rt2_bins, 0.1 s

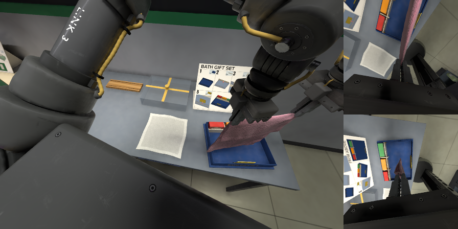R 508 -246 364, 0 0 -100, -84 -55 0, 4. L 387 -62 363, 0 0 -100, -84 -54 0, 4. Base. Head 25 54. Camera 115 29 682, 53 25 -81, 42 -91 0

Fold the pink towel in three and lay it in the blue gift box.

0 128 128 128 128 128 128 255 128 128 128 128 128 128 249 125 128 121 128 128
